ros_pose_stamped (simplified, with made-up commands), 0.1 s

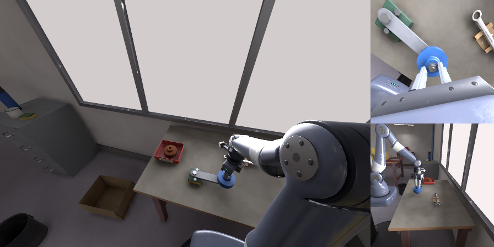R 402 55 115, 0 0 -100, 87 -50 0, 30. Base. Camera 24 177 706, 75 21 -62, 27 -96 0
pose: {position: {x: 0.4022, y: 0.0555, z: 0.1154}, orientation: {x: 0.865, y: 0.502, z: 0.000, w: 0.001}}
gripper: {position: 0.0302}
base: {forward: 0.0000, left: 0.0000, turn_left: 0.000}

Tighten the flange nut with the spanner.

pose: {position: {x: 0.4029, y: 0.0549, z: 0.1160}, orientation: {x: 0.864, y: 0.503, z: 0.000, w: 0.000}}
base: {forward: -0.0001, left: 0.0001, turn_left: 0.000}
